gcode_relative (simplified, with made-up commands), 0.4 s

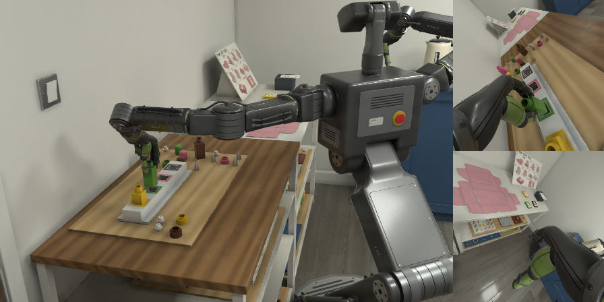R 382 -306 314, 0 0 -100, 100 0 0, 96, tips 15 -12 123, 21 106 124, 4 106 125, -13 107 122, -28 104 102. L 145 703 128, 1 0 -100, -81 59 -1, 28, tips 15 -23 124, 24 -66 126, 6 -67 125, -10 -43 56, -22 -42 51. Base. Camera -1220 925 707, 88 -31 -36, -34 -94 -3

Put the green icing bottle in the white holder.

T2 G91 G1 X4.0 Y-2.2 Z-11.3 A-0.1 B0.0 C2.8 S13.9
